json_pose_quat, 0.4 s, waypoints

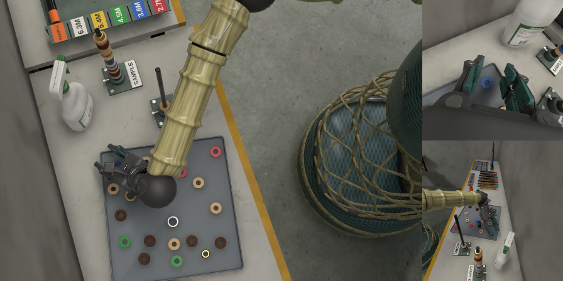R 884 201 62, 60 -37 -71, -50 -86 3, 44. Camera 642 452 1371, -1 -24 -97, -100 -8 2
{"arm": {"position": [0.884, 0.201, 0.062], "rotation": [0.112, 0.894, -0.235, 0.365], "gripper": 0.044}}

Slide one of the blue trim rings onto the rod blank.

{"arm": {"position": [0.886, 0.201, 0.062], "rotation": [0.098, 0.892, -0.241, 0.368]}}
